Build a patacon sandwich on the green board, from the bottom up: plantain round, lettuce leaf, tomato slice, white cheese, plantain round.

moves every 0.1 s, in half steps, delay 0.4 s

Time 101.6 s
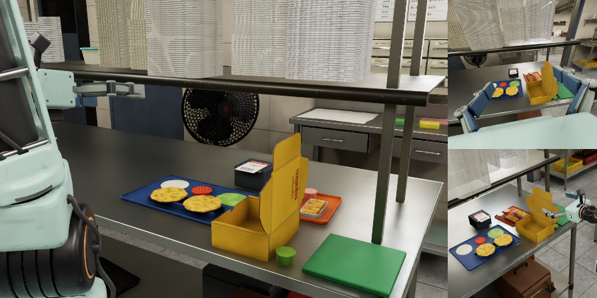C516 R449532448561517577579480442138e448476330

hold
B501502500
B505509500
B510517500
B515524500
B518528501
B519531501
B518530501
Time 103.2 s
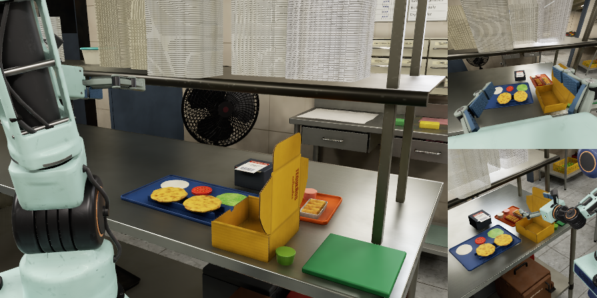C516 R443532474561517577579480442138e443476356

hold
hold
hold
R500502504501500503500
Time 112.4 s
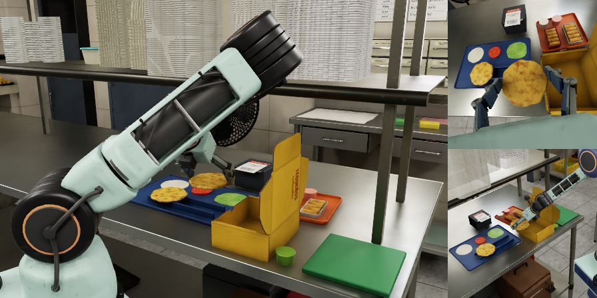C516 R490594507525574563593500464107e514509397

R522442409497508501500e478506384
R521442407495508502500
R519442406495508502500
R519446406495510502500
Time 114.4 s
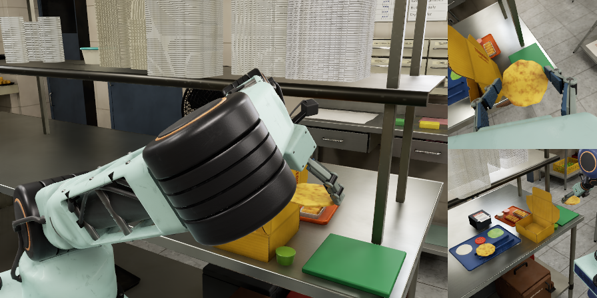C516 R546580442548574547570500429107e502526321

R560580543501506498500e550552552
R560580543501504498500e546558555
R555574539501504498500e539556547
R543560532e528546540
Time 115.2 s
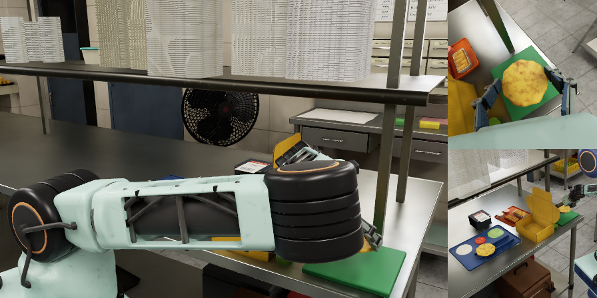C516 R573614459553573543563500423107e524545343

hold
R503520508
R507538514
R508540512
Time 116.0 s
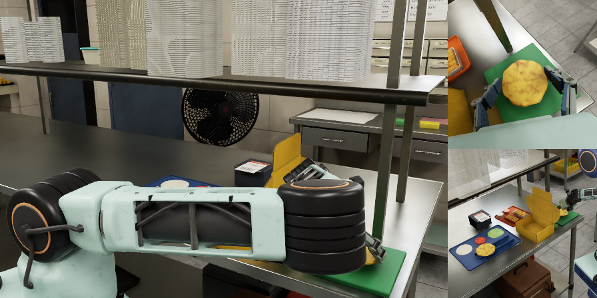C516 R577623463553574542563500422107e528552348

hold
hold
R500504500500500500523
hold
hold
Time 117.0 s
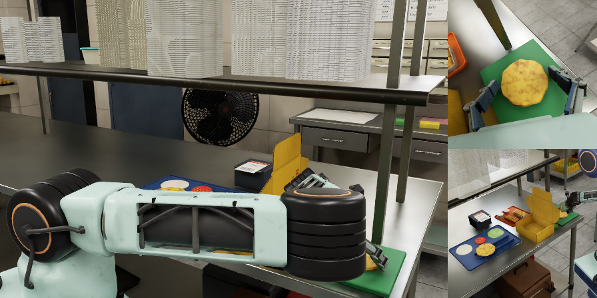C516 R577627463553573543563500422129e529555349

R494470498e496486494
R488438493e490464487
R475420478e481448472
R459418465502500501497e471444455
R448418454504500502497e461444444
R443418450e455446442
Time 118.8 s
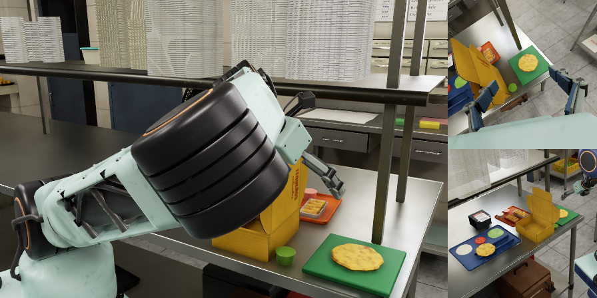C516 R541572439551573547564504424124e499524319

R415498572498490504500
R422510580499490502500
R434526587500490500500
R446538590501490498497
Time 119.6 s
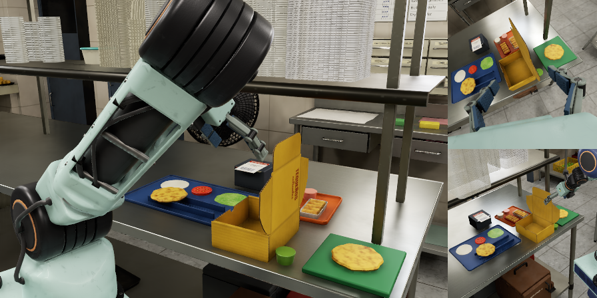C516 R506563461544575550573503432121e499502342

R490558594503490497500
R494558595503492497500e517516618
R497558599503494499500e535540615
R499558598503494499500e541556611
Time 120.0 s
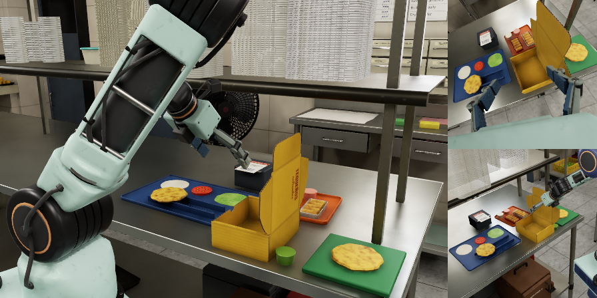C516 R499574481543573553577501437117e496490367

R502558597e538562603
R502558597e533570601
R504560597e524572597
R504558597501498498500e515574591
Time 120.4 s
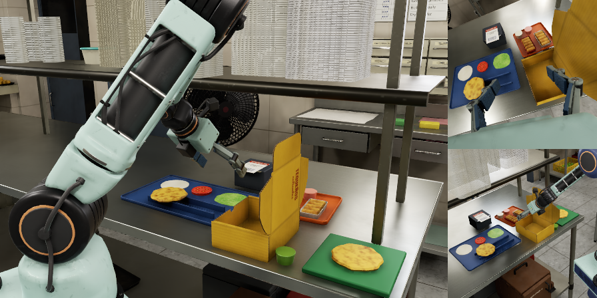C516 R498587501541571557581500441117e498492392

R504556597
R506556598503498499500
R507556595
R507550586503498499500e492570564
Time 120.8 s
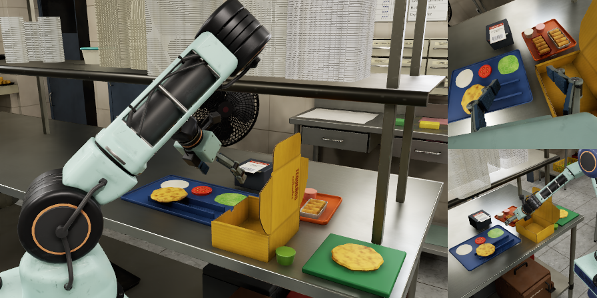C516 R498599522541571557581500442117e505506414

R505542570
R506530546
R503514523
hold
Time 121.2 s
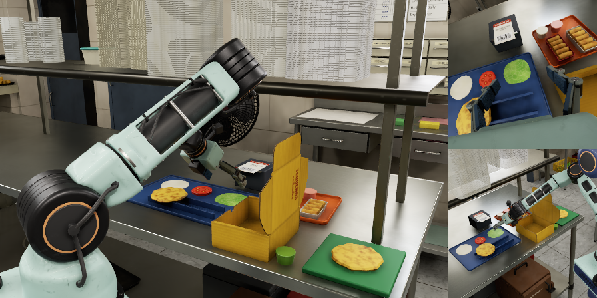C516 R499610543541570558582500443117e504521432

R502502501
hold
hold
hold
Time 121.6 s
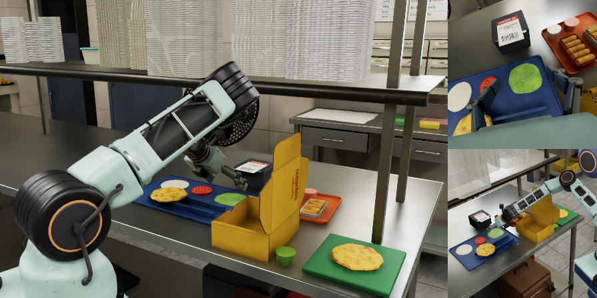C516 R500616554541570559582500443117e502530440

R504506502500500500485
R505512504500500500462
R503516508
R503518508500500500460
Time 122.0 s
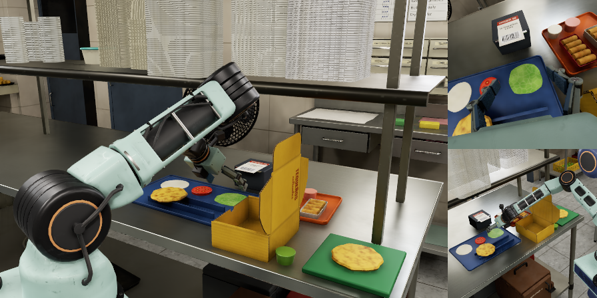C516 R500617554541570559582500443117e502530440

R505518509500500500464
R505518509500500500462
R503516508
R504516506500498500490
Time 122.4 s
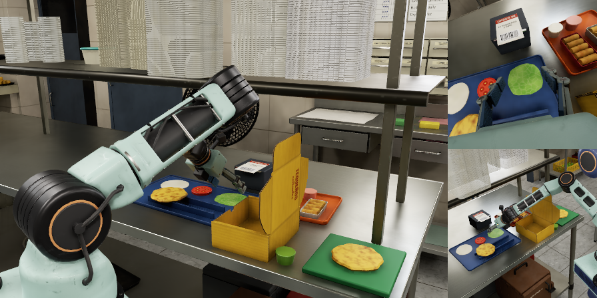C516 R501619555541570559582500443086e502531441

R504520506e505520504
R505526504e507526505
R503522503e502518505
R501510503
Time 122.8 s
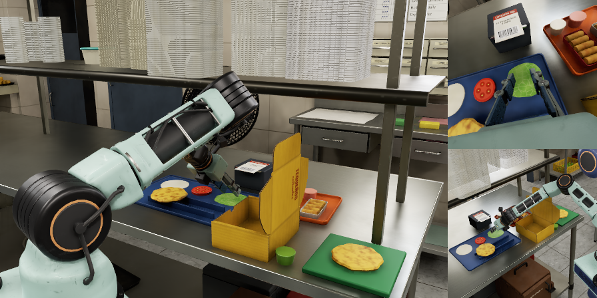C516 R502623557541570559582500443040e501534443

R500508500
hold
hold
R500508500500502500490
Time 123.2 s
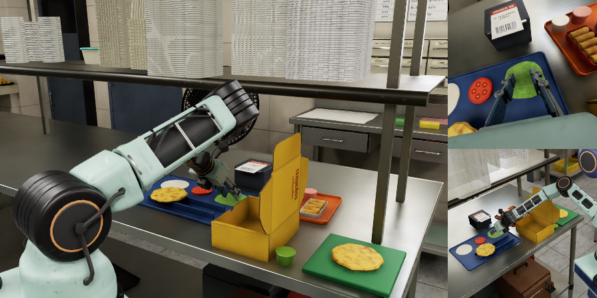C516 R503627558540570559583500444040e502538444

R500508500499502502490
R500508500499500502490
R500508500499500502490
R500506500499500502490
R498506499500500500490
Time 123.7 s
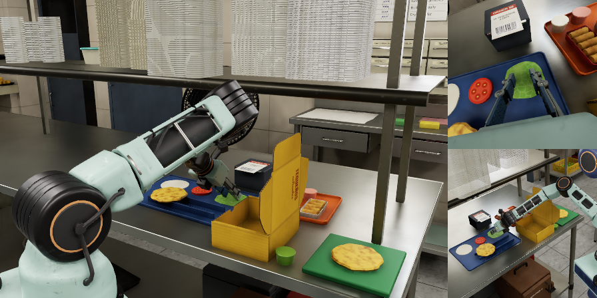C516 R503627558541569559582500443034e502538444

R498506499500500500490
R497506501497500501493
hold
R498504499500500500495
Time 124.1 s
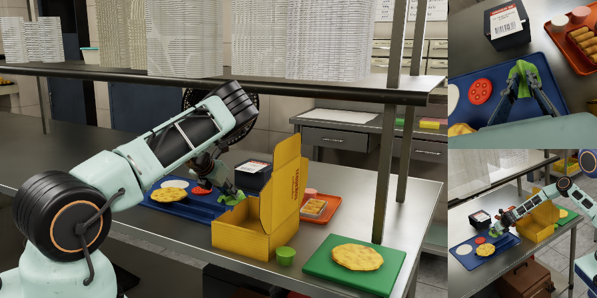C516 R503627558541569559582500443017e502538444

hold
hold
hold
hold
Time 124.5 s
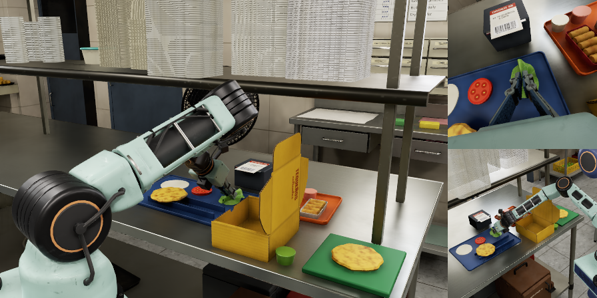C516 R503627558541570559582500443004e502538444

R497474492
R493444482e505458478
R490422472e504444469
R492420462e507438459
R494424443
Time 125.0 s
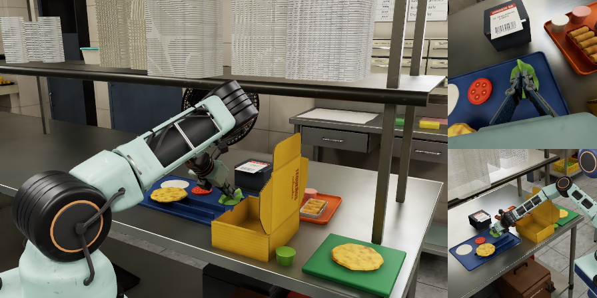C516 R503627558541569559582500443002e502538444

R495432420
R496440407
R498444403497502501500e504430419
R497444401e498432412
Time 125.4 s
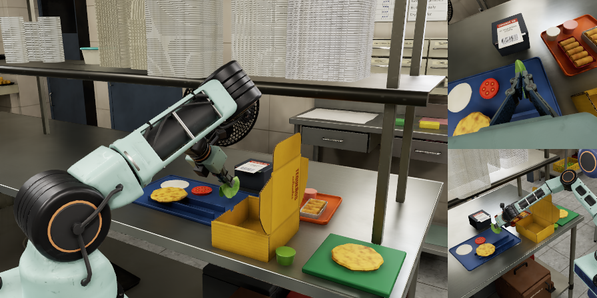C516 R501613552541569559582500443002e503527437

R497444401e489430410
R498444403e479430406
R498444403e468432401
R499444402500502500500e458434395
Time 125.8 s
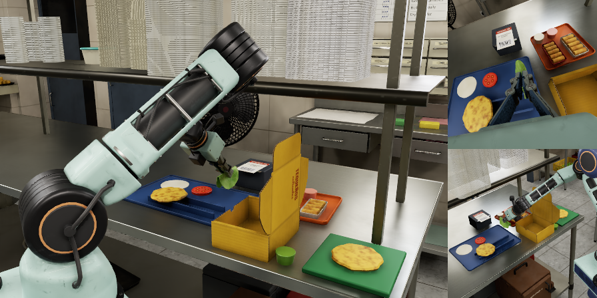C516 R500599533541569560582500443002e505511421

R498444403e451442392
R500446404497504501500e450454387
R501444402e464474382
R500442404497506501500e490500382
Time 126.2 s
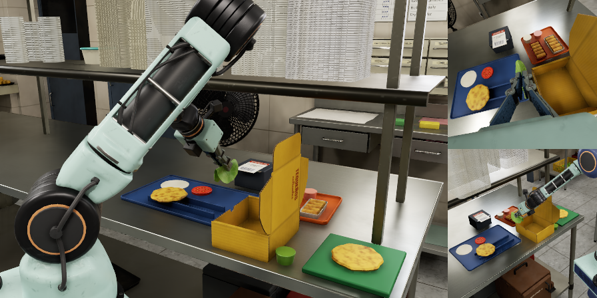C516 R499587512541569559582500443002e500496400

R502440403497506501500
R505440402497506503500
R507440403497506503500
R515446404496506500500
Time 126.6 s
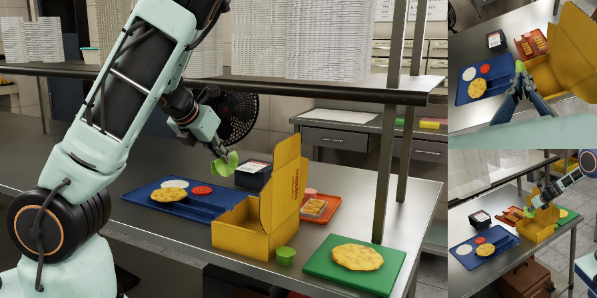C516 R499575491542570558581500442002e491486375

R526452404496508500500
R545460406497510501500
R560470410499512502500
R577488422500512500500
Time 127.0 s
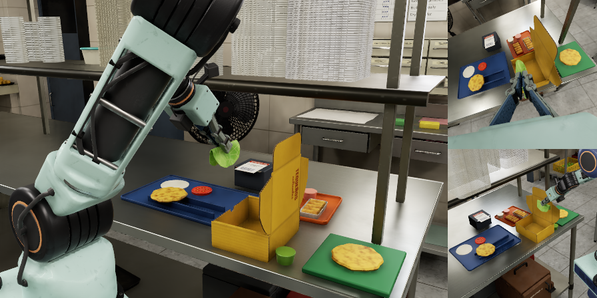C516 R499562470543571556579501439002e495495349

R590506437501514498500
R597528457501514498500e491538461
R596546478501512498500
R591564500502512496500
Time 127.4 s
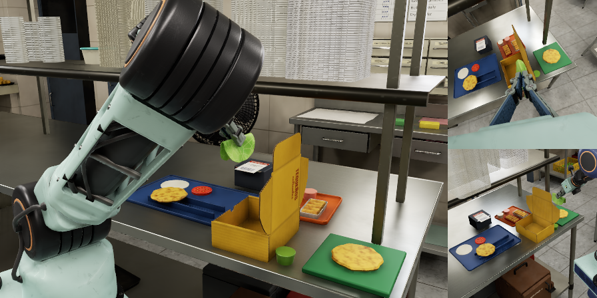C516 R507553450545572552575500434002e496509328

R583576514502510496500
R572580524502508496500
R568582529501508498500
R566584533501506498500e554524541
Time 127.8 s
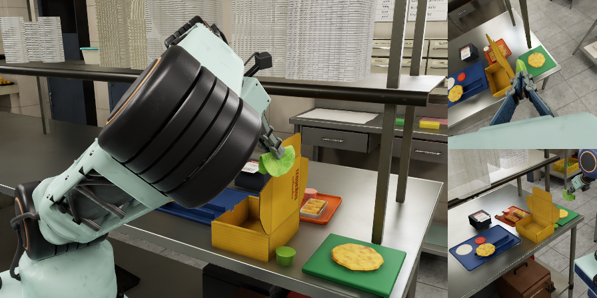C516 R527559440550572549569500428002e495519319

R566586533503504499500e559540540
R564586534503504499500e559548540
R566586535e555552543
R563584536e551556544
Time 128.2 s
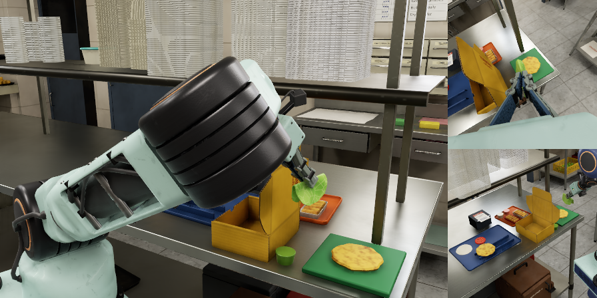C516 R544576444554571546565500424002e502521325

R558580532500502500500e546558539
R548566525
R533546519
R515524511
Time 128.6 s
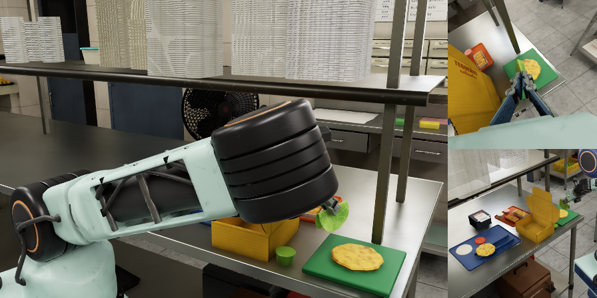C516 R558594452556570545563500422002e515530334

hold
hold
R500500500
hold
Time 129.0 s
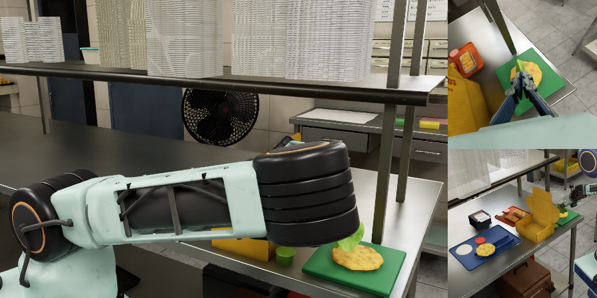C516 R568608457556570544562500422002e522540341

R502504501
R508518508
R514532513
R516532513e513530514
R513526510
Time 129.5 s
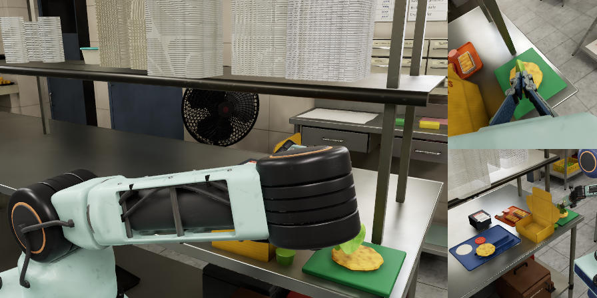C516 R569609457556570544562500422002e523541341

R511524509
R513524510
R513524510
R511520509
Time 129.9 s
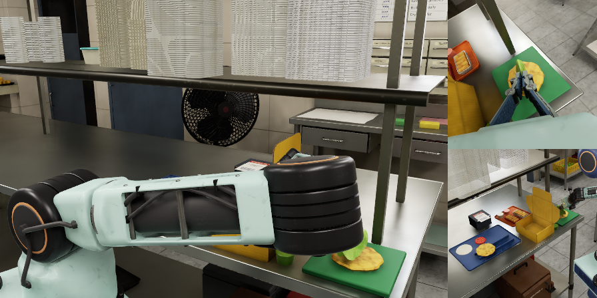C516 R572614459556570544562500422002e525545344

R507514505
R504508502501502498529
R502502501
R500500500500500500500
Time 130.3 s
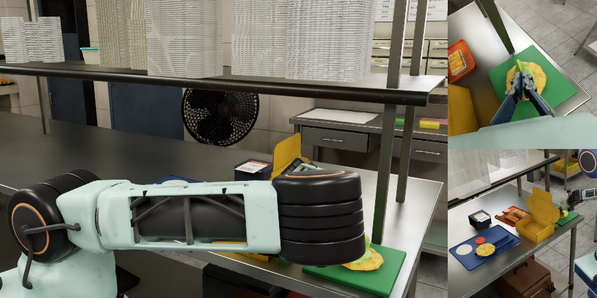C516 R574619462556570545562500422002e527548346

R500500500
hold
hold
hold
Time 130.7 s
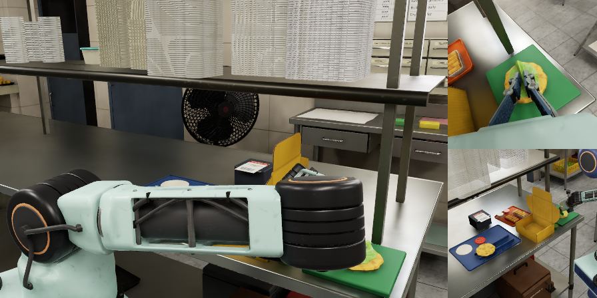C516 R575621462557569544562500421015e527550347

hold
R495470496e494484493
R489440491500500500504e487460486
R475422483e479444478
R463420475499498502508e470440468
R449420467499496502500e461438459
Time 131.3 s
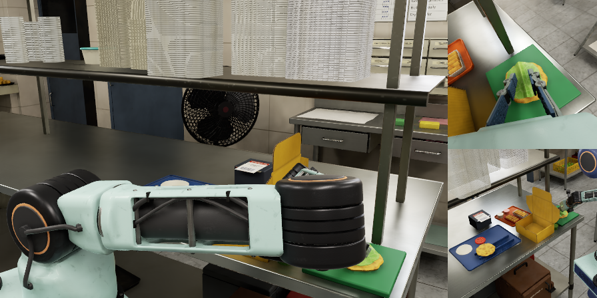C516 R575621462556570544562500421032e527550347

R440420461499496502507e453438452
R436422462499494502500e448442449
R436424462499494502507e444448452
R431422464499494502500e440452452
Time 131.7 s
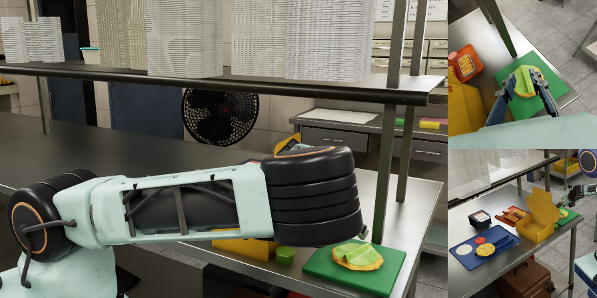C516 R570607459556570545562500422040e523540342

R430424466499492502508e441462455
R426426468497490501500e442472453
R422428473497486503509e446482457
R418434484497484503500e460490467
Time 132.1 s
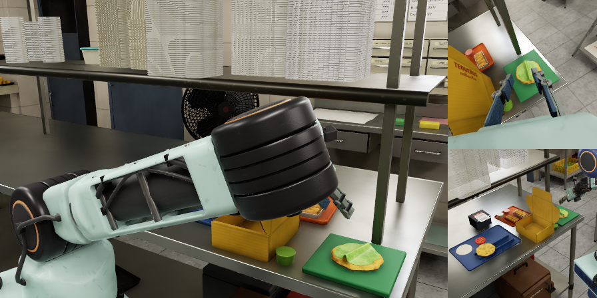C516 R559592452554570546565500424049e512527332

R415440496498484504509
R409452513497482503500
R404462531497480503508
R404476550497480503500
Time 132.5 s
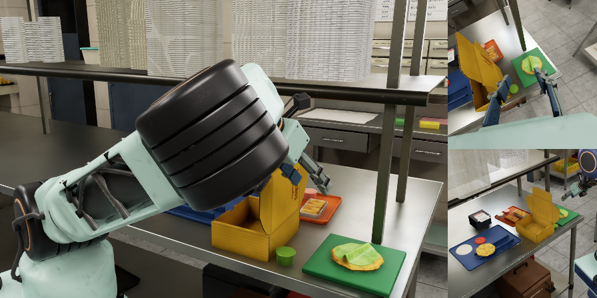C516 R541573444550572549570500429066e499520322

R410488563498482504507
R420502575498482504500
R429512585499482502506
R443522593500484500500
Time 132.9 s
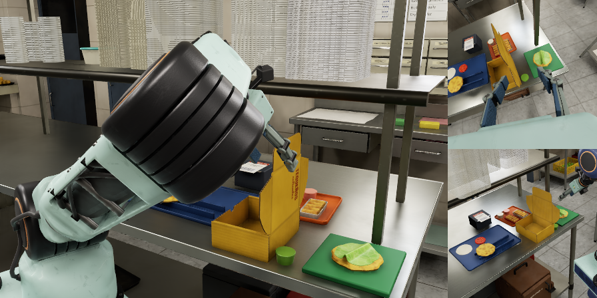C516 R521562446542573554579499439081e496517321

R454528596503488499505
R465534596504488500500
R473540599504488500504
R482544599504490500500
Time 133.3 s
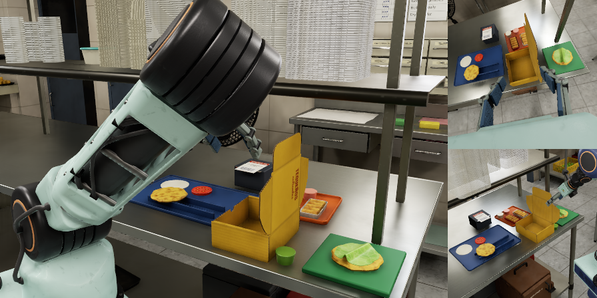C516 R504562462534575557586499449092e500507336

R484546598505492498503
R484548598505492498500e505494611
R482548597505492498503e518514610
R483550595504492500500e525530609
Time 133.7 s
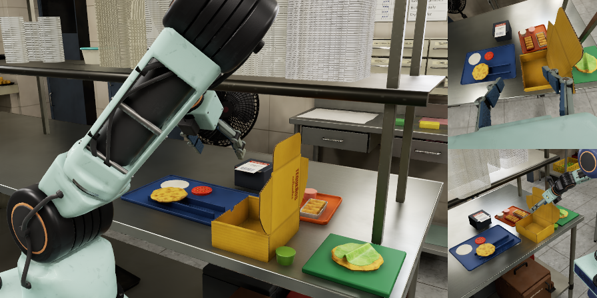C516 R496570483530574560590499457101e501496359

R481552594504494500500e526542607
R479554593504494500500e525552604
R478554593e519558602
R478554593503496499500e514562600
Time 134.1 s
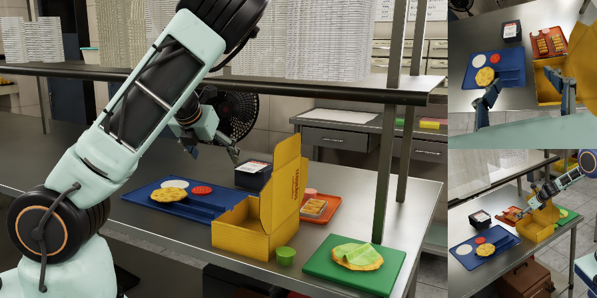C516 R493580504528572564592499462107e502494384

R477554595503496499500e505564596
R478556593e498566591
R478556593502496501500e492568586
R476556592e485568581
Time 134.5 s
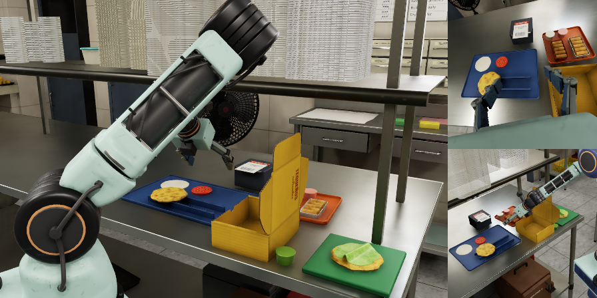C516 R488591524525570566594499465107e507504407

R477556590503498499500e479570580
R476556586503498499500e474568571
R478554582504496500500e470564565
R483542565e475552548
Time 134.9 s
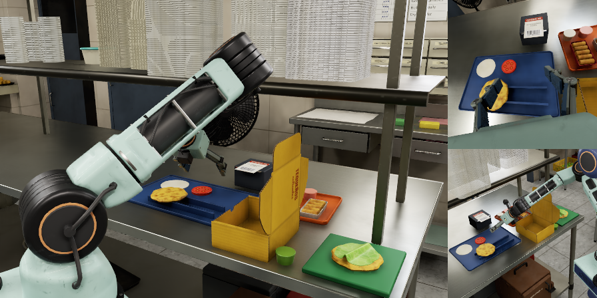C516 R483602544523570568595499468107e506518427

R488528543e482538532
R496514520
hold
hold
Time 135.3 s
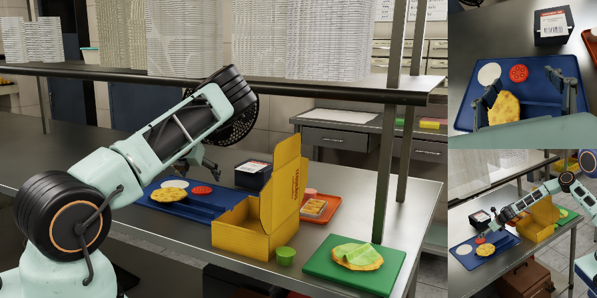C516 R478614563522569569595500470107e500532443

R502502501
hold
R502504501500500500489
R503514508
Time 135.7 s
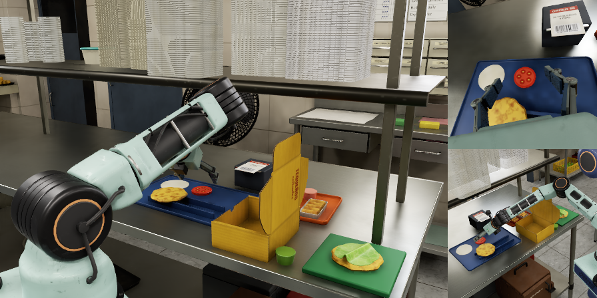C516 R477617569522568570595500470107e497537447

R504526515500500500482
R503532519
R502530516
R503528512
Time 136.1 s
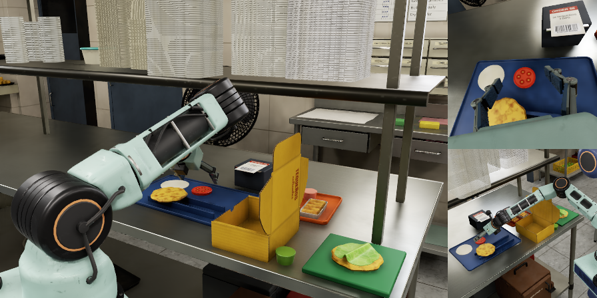C516 R477617569522568570595500470106e497537447

R502526510
R501516507
R499510502
hold
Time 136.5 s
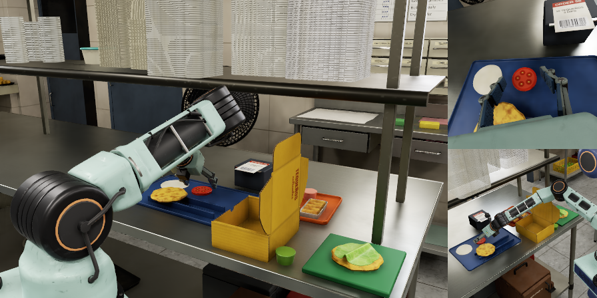C516 R478624573522568570595500470088e496542450

hold
hold
R500500500500500500474
hold
